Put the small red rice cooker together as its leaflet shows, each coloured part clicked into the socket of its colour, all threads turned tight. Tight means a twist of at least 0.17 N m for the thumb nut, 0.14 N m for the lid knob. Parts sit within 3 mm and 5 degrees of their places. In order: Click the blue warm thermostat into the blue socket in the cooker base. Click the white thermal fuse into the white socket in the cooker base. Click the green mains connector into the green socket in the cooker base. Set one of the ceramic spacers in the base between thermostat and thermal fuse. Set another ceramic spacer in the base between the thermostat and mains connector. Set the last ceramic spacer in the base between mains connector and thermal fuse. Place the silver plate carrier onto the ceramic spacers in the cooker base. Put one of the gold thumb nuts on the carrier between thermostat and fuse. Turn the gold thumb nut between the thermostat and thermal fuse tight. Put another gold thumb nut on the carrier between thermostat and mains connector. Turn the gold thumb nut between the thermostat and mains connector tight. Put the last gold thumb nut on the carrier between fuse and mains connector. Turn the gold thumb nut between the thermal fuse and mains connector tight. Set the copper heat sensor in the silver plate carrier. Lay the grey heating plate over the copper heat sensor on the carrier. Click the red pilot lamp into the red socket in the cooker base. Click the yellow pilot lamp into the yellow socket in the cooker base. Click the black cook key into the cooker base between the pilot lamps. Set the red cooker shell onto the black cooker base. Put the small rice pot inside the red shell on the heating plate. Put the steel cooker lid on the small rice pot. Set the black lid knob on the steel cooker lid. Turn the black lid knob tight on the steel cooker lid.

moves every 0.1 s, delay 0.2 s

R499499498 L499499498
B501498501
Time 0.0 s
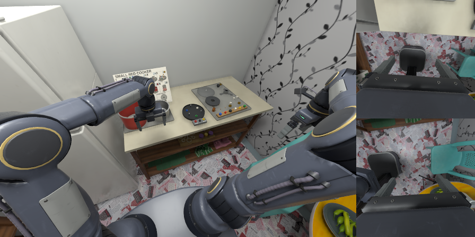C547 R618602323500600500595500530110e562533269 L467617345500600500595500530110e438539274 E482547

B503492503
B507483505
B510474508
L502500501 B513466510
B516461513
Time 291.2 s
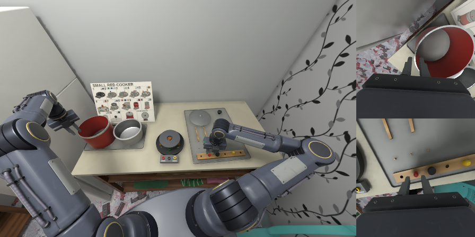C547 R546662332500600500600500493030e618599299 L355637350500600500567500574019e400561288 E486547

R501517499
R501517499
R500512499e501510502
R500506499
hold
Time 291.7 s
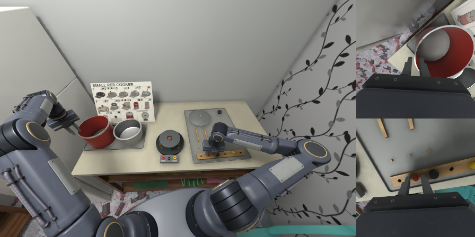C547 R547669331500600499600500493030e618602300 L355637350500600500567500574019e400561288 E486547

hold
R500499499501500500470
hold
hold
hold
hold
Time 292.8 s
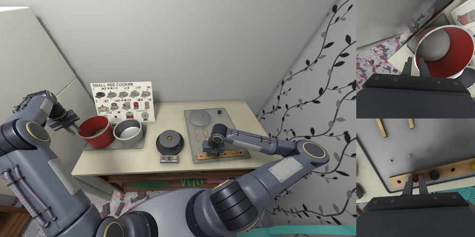C547 R547670331500600500600500493015e618604300 L355637350500600500567500574019e400561288 E486547

R481480498500493500500e488491519
R468481497500488500500e479493533
R458484496500485500500e471495543
R451487496500483500500e462495549
R449489495500482500500e456495548
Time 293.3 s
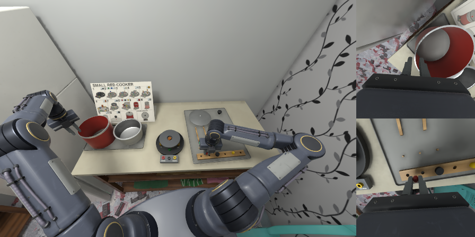C547 R539662331500600500600500503015e613599307 L355637350500600500567500574019e400561288 E486547

R448490495500481500500e451499546
R446491495500480501500e447501542
R447492495500481501500e446498535
R449493495500482500500e446499530
R451494495500482500500e447503525
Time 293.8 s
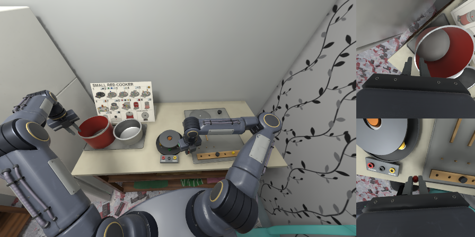C547 R511656329500600500593500537015e589597332 L356637350500600500567500574019e401561288 E486547

R453497495500483501500e449505519
R456500496500484501500e453504514
R461504497500486501500e458506510
R475510498500490500500
R487513498500495501500
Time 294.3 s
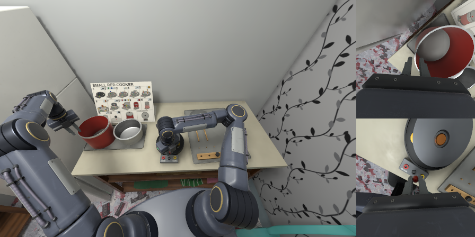C547 R484654327500600500576500565015e560598345 L356637350500600500567500574019e401561288 E486547

R496509499501498501500
hold
R501500499500500500500
hold
hold
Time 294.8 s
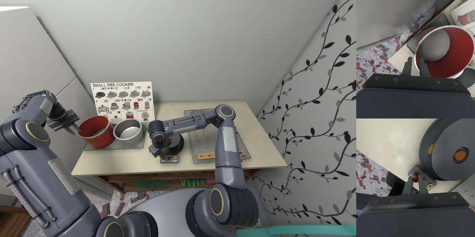C547 R477658326500600500569500572015e552600346 L356637350500600500567500574019e401561288 E486547

R501499499
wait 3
R502505499
R503511499
R503512499
R502509499e501508501
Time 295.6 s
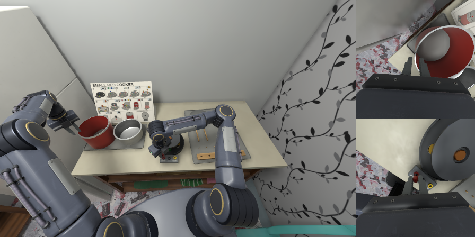C547 R477659326500600500569500572015e552601347 L356637350500600500567500574019e401561288 E486547

R501506500e501508501
R501503500
R501501500
R500500499
R500500498
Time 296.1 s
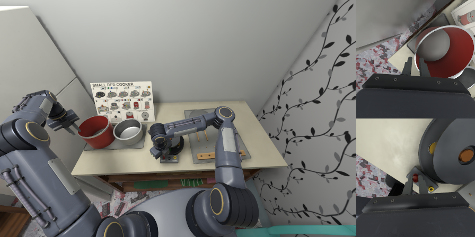C547 R477664326500600500569500572015e553604347 L356637350500600500567500574019e401561288 E486547

R501500498
R502500499
R502501500
R501504500
R500507499
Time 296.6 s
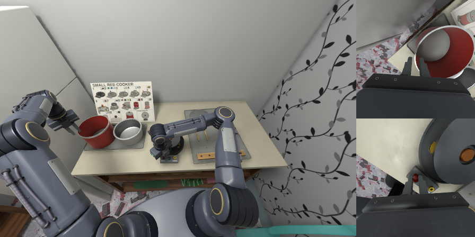C547 R478664326500600500569500572015e553604347 L356636350500600500567500574019e401561288 E486547

R500508499
R500509499
R501511499
R501512500
R501512500
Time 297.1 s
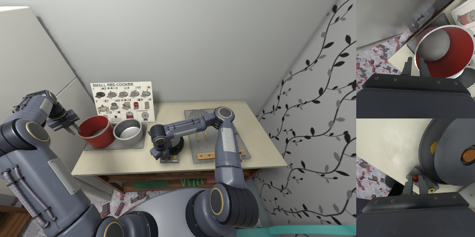C547 R477665326500600500569500572015e552604347 L356636350500600500567500574019e401561288 E486547

hold
R501507499
R501503499
R501500499
R501497499e499501500
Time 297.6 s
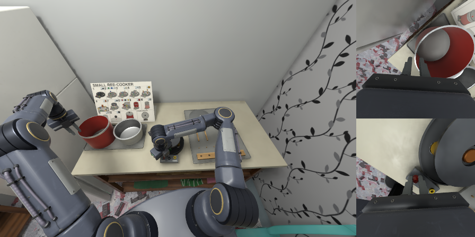C547 R477666327500600500569500572015e553605347 L356637350500600500567500574019e401562289 E486547

Re499501500
R501497499
hold
hold
R501499499
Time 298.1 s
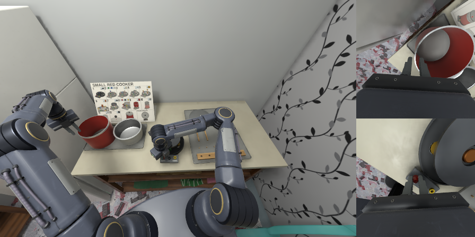C547 R478666326500600500569500572015e553604347 L356636350500600500567500574019e401561288 E486547

hold
hold
hold
R501499499500500500516
hold
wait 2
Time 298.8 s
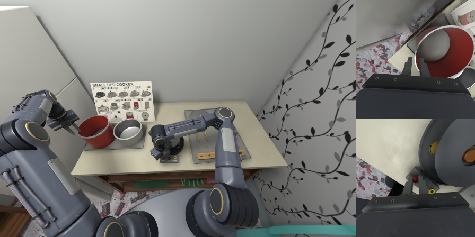C547 R478666326500600500569500572015e553605347 L356636350500600500567500574019e401561288 E486547

R501499500
R501491500
R502482500500501500500
R514479500500505500500e515488496
R530480501500511500500e531488492
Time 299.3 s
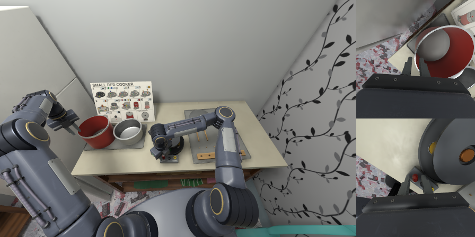C547 R478663326500600500569500572031e553603347 L356636350500600500567500574019e401561288 E486547

R542485503500515500500e544491488
R548491504500517500500e551492483
R550495503500518500500e554493478
R551497503500518500500e554495473
R553499503500519500500e555497467
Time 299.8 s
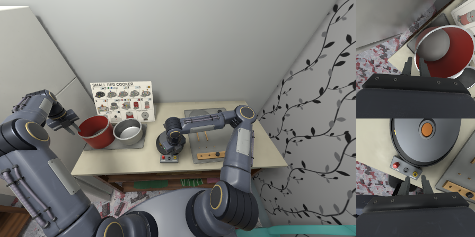C547 R497655328500600500585500553031e571597341 L356636350500600500567500574019e401561288 E486547

R553499504500519499500e552497463
R552499504500519499500e548499459
R553500504500519500500e546498452
R554500503500519500500e542498448
R553499503500519499500e535500449
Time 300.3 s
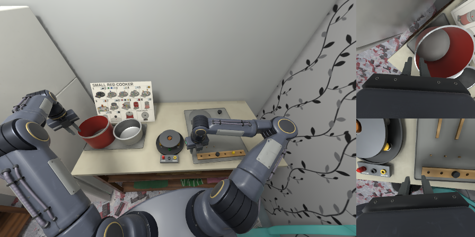C547 R525655330500600500598500520031e600595322 L356636350500600500567500574019e401561288 E486547

R554499503500519499500e530501447
R553499504500519500500e524502448
R552500504500519500500e519501450
R549501503500518499500e513500457
R548501503500518499500e510502461
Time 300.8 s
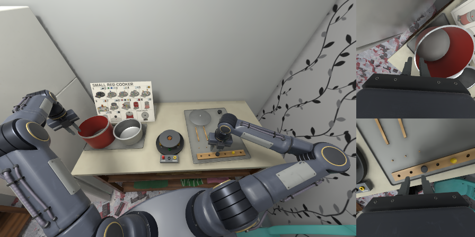C547 R554654333499600500599501484031e619595293 L355636350500600500567500574019e400561288 E486547

R546502503500517500500e507504466
R541506503500515500500e504504474
R537510502500513499500e503504479
R526512501500509499500e502506488
R512512501500505499500e502508497
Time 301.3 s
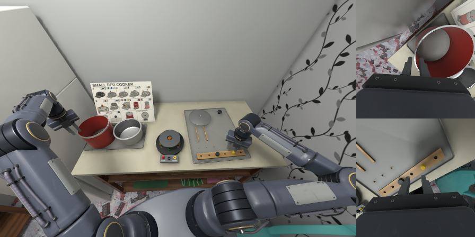C547 R576656334499600500590501457031e624597272 L355636350500600500567500574019e400561288 E486547

R505509500e501505500
R502505499
hold
hold
hold
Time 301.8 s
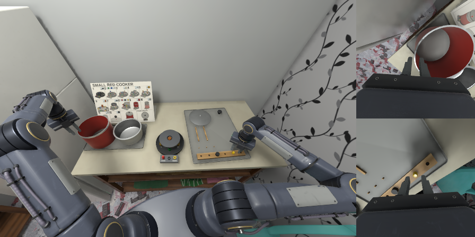C547 R584662335500600500586500449031e625600268 L355636350500600500567500574019e400561288 E486547

R499504499
R499510499
R499514499
R499514499
R499512499
R500510499e501509501
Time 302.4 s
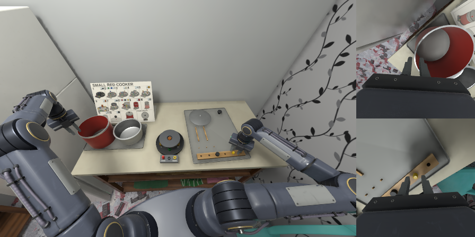C547 R584666335500600500586500449031e625601269 L355636350500600500567500574019e400561288 E486547

R500505499
R500501499
hold
hold
R500500499501500500470
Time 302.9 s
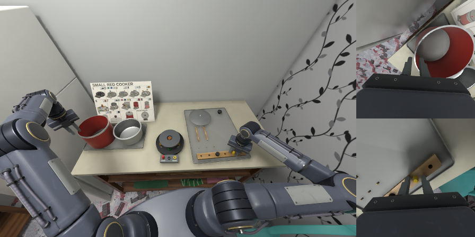C547 R584670335500600500586500449031e626604269 L355636350500600500567500574019e400561288 E486547

hold
R500499499
hold
hold
hold
R500496499
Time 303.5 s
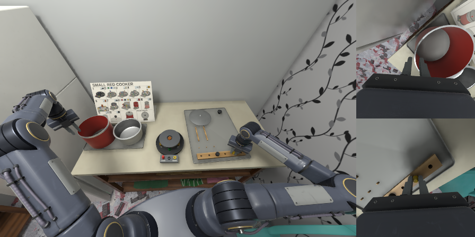C547 R584670335500600500586500449015e626604269 L355636350500600500567500574019e400561288 E486547

R500491499
R496485499500499500500
R490479498500496500500
R479478497500491500500e498491511
R466481496499485500500e498494521
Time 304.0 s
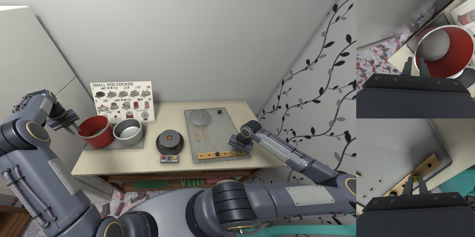C547 R583666335500600500586500449015e625602269 L355636350500600500567500574019e400561288 E486547

R455484495499481501500e495494531
R451488495500479501500e492494536
R450491494500478500500e489495542
R448493494500478500500e485496548
R448494494500478501500e479497551
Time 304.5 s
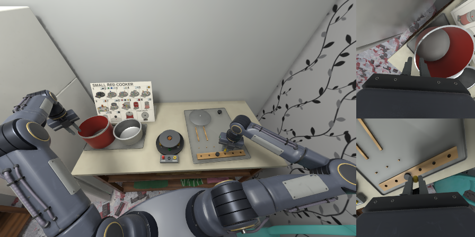C547 R564657333500600500597500475015e623597281 L355636350500600500567500574019e400561288 E486547

R448495494500477501500e475498552
R447495494500477501500e469497553
R446494494500477500500e462497555
R448494494500478500500e458499551
R448495494500478501500e454501547
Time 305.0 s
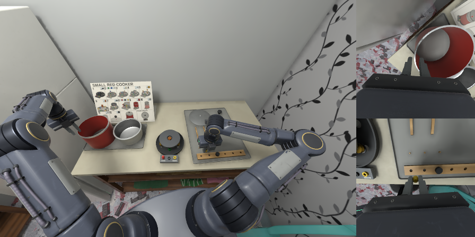C547 R535654330500600500598500519015e611595309 L355636350500600500567500574019e400561288 E486547

R450497494500479501500e453502541
R453498495500480501500e453503535
R457501495500481501500e454505529
R460504495500482500500e456506525
R469509496501487500500e465508518
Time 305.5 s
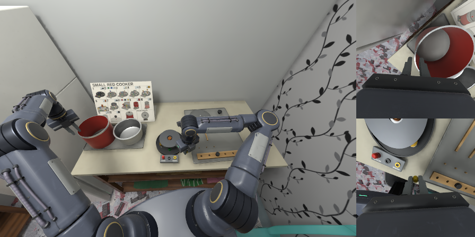C547 R508652328500600500583500556015e586595333 L356636350500600500567500574019e401561288 E486547

R481513498501492501500
R492512499500496501500
hold
R500501499
hold
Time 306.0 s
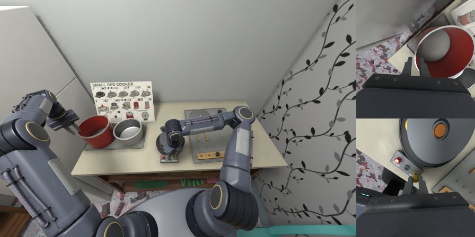C547 R494657326500600500569500572015e571599342 L356636350500600500567500574019e401561288 E486547

hold
R501499499
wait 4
R502506499
R503512499
R502513499
R501510499
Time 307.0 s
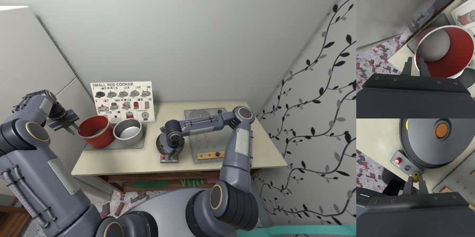C547 R494659326500600500569500572015e571599342 L356636350500600500567500574019e401561288 E486547

R501506499e500507501
R501503499
hold
R500501499
hold
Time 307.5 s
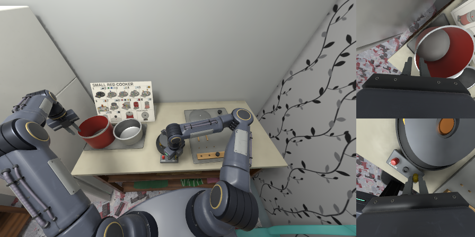C547 R495664326500600500569500572015e571603342 L356636350500600500567500574019e401561288 E486547

R501500499
hold
hold
R501503499
R501507499
R500508499
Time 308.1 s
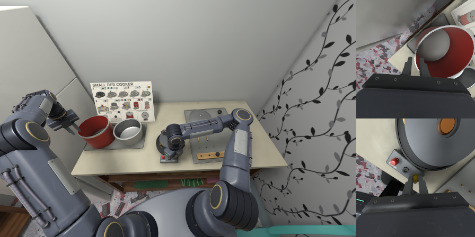C547 R495664326500600500569500572015e571603342 L356636350500600500567500574019e401561288 E486547

R501509499
R501511499
R501512499
R501511499
hold
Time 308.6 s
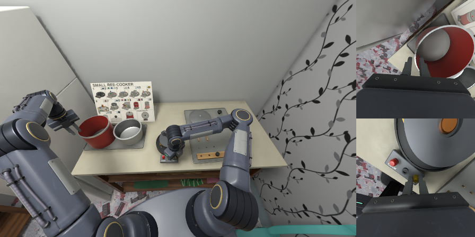C547 R495666326500600500569500572015e571603343 L356637350500600500567500574019e401561289 E486547

R501507499
R501504499
R501501499e500505501
R501498499e499502500
hold
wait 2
